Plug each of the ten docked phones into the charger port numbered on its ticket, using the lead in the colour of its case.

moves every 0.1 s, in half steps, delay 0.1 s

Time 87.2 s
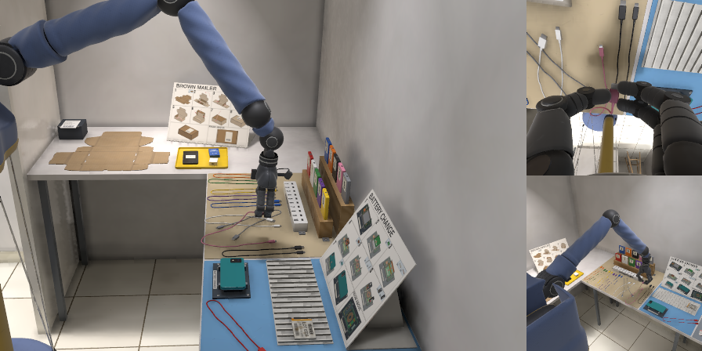C525 R508722655491600497513499401008t500484659i515513661m485515661e436553681

R523544536502488491500
R527544535502486491500t500506496i500498499m500494497
R528544532502486493500t500507496i500497499m500493497
R530542530502486493500t500508495m500493496
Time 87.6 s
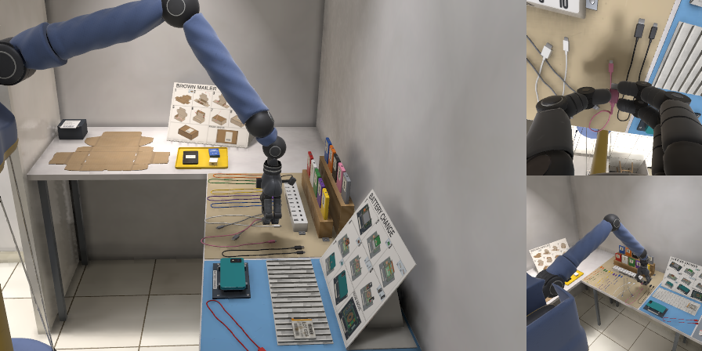C525 R514733663495600498523499403008t500484659i515513660m485515661e439562683

R530544530502488493500i500496498m500492496
R531542527502490493500
R533540525501492496500
R530538522
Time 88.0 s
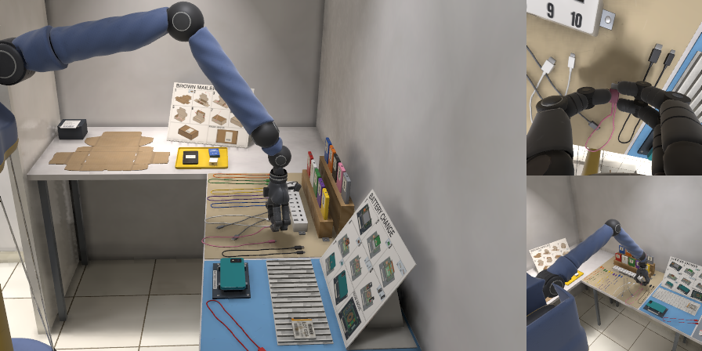C525 R521743669499600500532500405008t500484659i515513661m485515661e442572684

R526534521500498498500t500507495i500497498m500493496
R520524516i500498499m500493497
R510512506t500506496m500494497
R500500502501500498500
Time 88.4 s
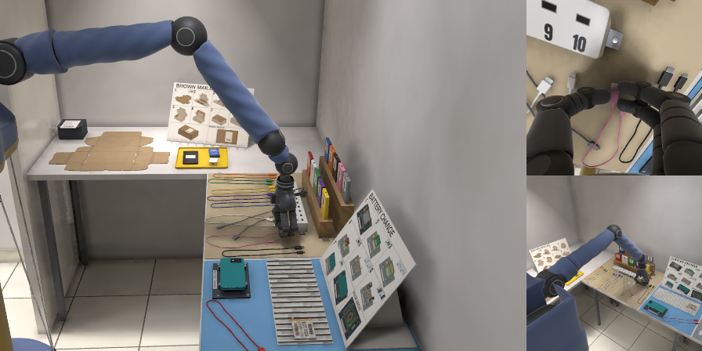C525 R527751674499600499534500406008t500484659i515514661m485515661e444582684

hold
hold
hold
hold
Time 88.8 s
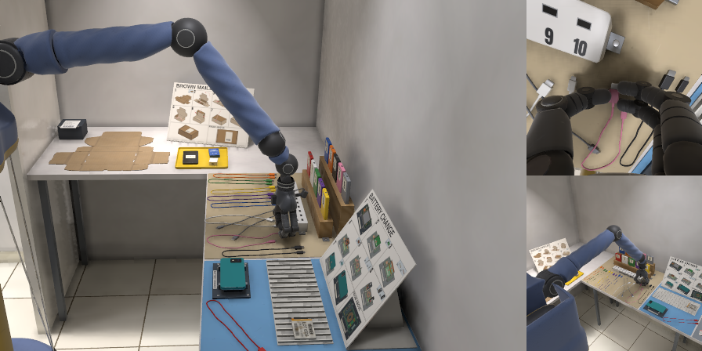C525 R528751674500600500534500406008t500484659i515514661m485515661e444583684

R500498500
hold
hold
hold
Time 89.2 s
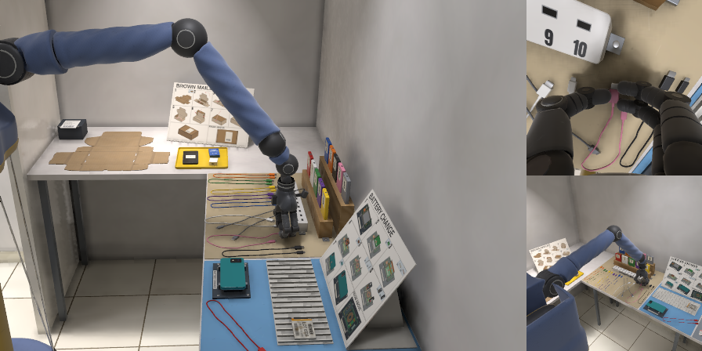C525 R528752675500600500534500406008t500484659i515514661m485515661e444583684

R500498502
R501504506
R502508510
R502508510
R502508508
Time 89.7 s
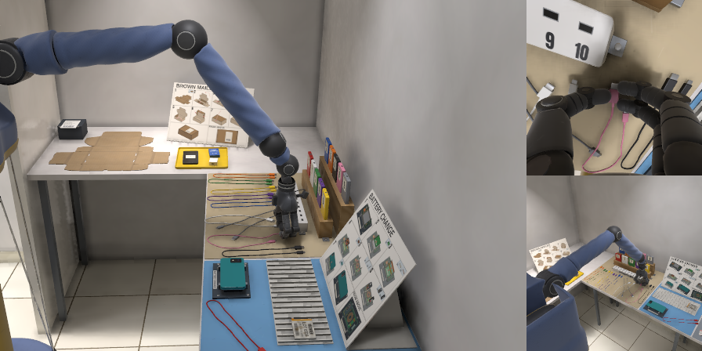C525 R529753676500600500534500406008t500484659i515514661m485515661e444585684

R499508504
R498506500m500493497
R498506500t500506496i500496498m500492496
R498502500t500507496m500491495
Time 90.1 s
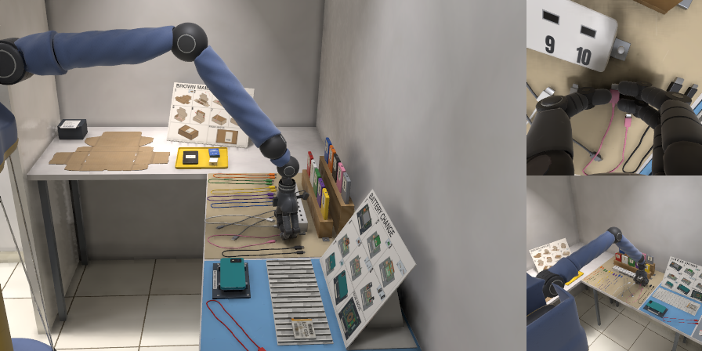C525 R529754677500600500534500406008t500484658i515514661m485516661e445586684

Ri500495498
R498500500
hold
hold
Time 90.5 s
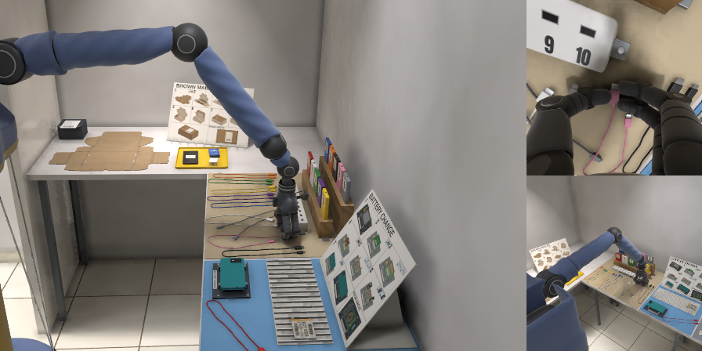C525 R529755677500600500534500406008t500484657i515514660m485516661e445587684

R498496499
hold
hold
hold
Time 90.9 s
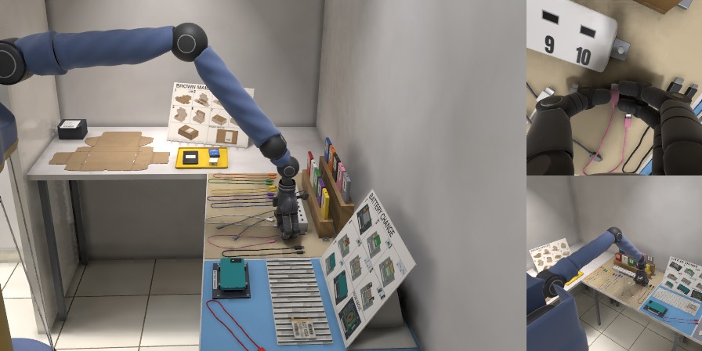C525 R529755677500600500534500406008t500484658i515514660m485516660e445586684

R498496499
hold
hold
hold
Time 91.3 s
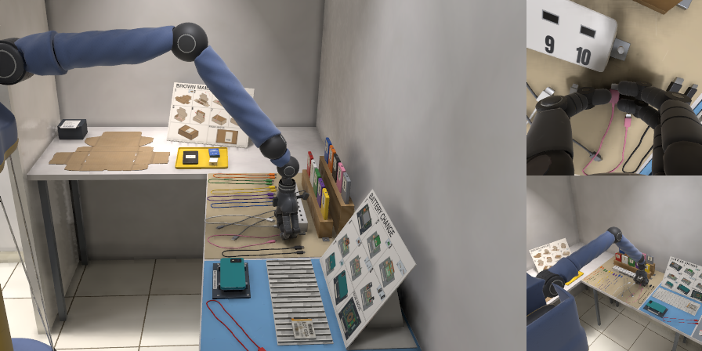C525 R529754677500600500534500406008t500484658i515514660m485516660e445586684

Rt500505497i500497499m500494497
Rt500502499i500499499m500498499
Rt500499500i500501500m500501500
Rt500497500i500503500m500503500
Rt500496500i500504500m500504500
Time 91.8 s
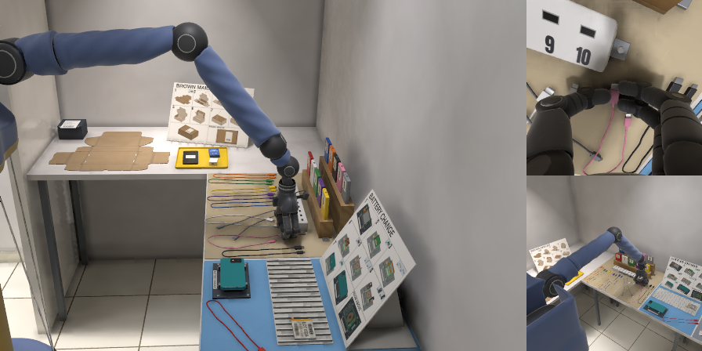C525 R529754677500600500534500406009t500484658i515514660m485516661e445586684

Rt500495500i500506500m500505500
Rm500503500
hold
hold
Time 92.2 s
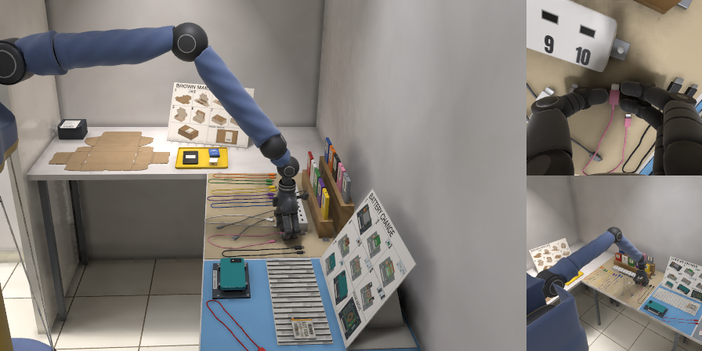C525 R529754677500600500534500406019t500479658i515520660m485521661e445586684

hold
Rt500500501
hold
R498494500
R498484500
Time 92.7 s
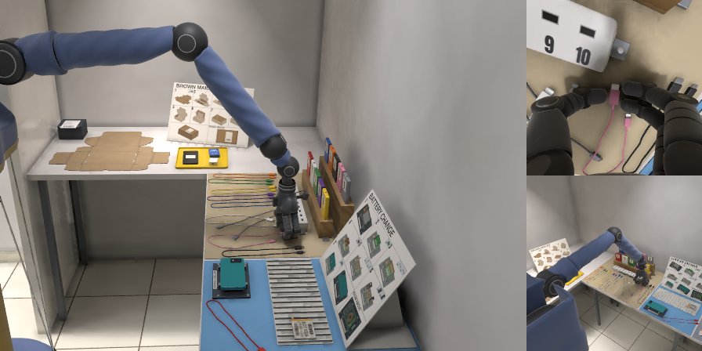C525 R529754677500600500534500406020t500478659i515521660m485521661e445586684

R498472500
R498456500500498500500
R492444500500496500500
R475430506500494500500
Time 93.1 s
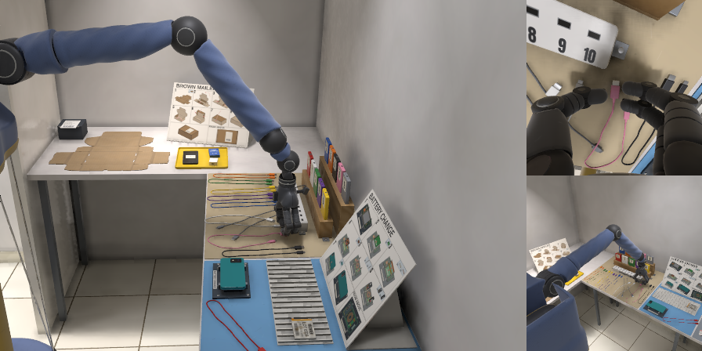C525 R529748677500600500535500406020t500478659i515521660m485521661e444581685

R448426515500492502500
R421440523500492502500
R399464527500490502500
R390482531500490502500
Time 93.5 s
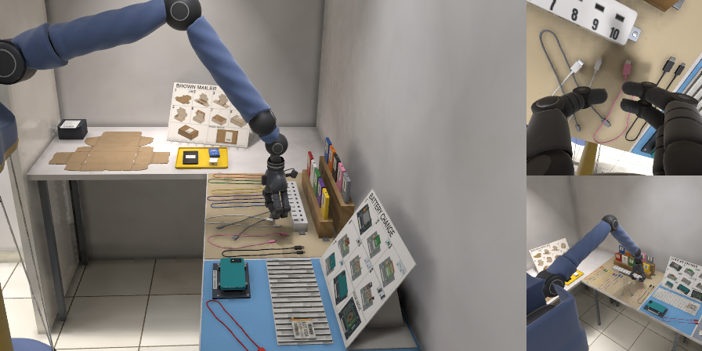C525 R516735681501600500540500408020t500478659i515521660m485521661e439563688

R390492531499490502500
R390504531499490502500e489474513
R392516530500490502500
R399532527500492502500
